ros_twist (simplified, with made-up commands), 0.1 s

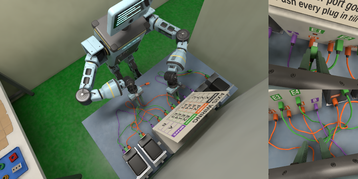R 489 -208 134, 57 0 -82, 0 -100 0, 31. L 633 42 105, 50 0 -87, 0 -100 0, 17. Base. Camera 808 -450 1198, -37 23 -90, 65 76 -7

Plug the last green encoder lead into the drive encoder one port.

right_twist: {linear: {x: 0.000, y: 0.000, z: 0.000}, angular: {x: 0.00, y: 0.00, z: 0.00}}
right_gripper: {position: 0.031}
left_twist: {linear: {x: 0.009, y: 0.005, z: 0.004}, angular: {x: 0.00, y: 0.00, z: 0.00}}
left_gripper: {position: 0.000}
cmd_vel: {linear: {x: 0.000, y: 0.000}, angular: {z: 0.00}}
